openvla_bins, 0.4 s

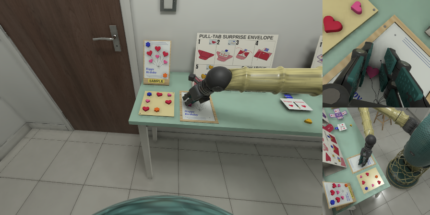R 142 -41 692, -25 25 94, 90 -30 32, 24. Camera 475, 0 -73 -68

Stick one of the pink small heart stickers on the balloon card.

128 128 128 128 128 128 78
